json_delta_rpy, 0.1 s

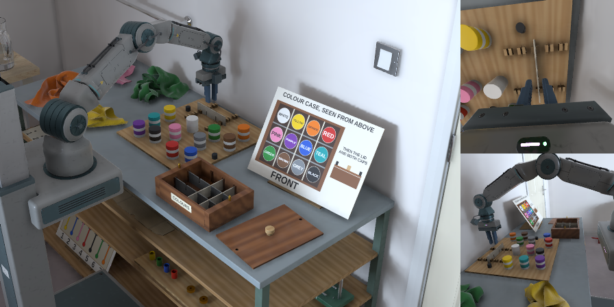R 727 118 875, -1 -1 -100, 100 1 -1, 20. Base. Camera -776 -1735 2108, 56 64 -53, 76 -65 0

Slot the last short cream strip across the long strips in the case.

{}
